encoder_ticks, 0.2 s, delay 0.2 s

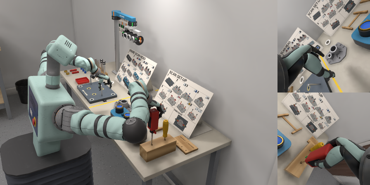R joints 84 87 -56 129 102 -96 95, 470 -251 1038, -3 -5 -100, 100 -3 -2, 36, tips 13 13 105, 17 61 105, 4 62 105. L joints 48 98 -35 134 87 -72 77, 442 299 970, 0 1 -100, -100 9 1, 40, tips 13 -3 105, 13 -75 105, 6 -37 62. Torso joints 209. Base. Camera -151 -1180 1746, 44 77 -46, 87 -49 1
3004,3037,1406,3519,3206,951,3134,36,13,13,105,17,61,105,4,62,105,2590,3163,1644,3576,3035,1231,2924,40,13,-3,105,13,-75,105,6,-37,62,209,0,0,2048

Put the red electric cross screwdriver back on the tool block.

2993,3036,1404,3524,3192,960,3135,21,15,40,98,17,46,101,4,52,103,2590,3164,1644,3576,3035,1231,2924,40,13,-4,105,13,-75,105,6,-37,62,209,0,0,2048
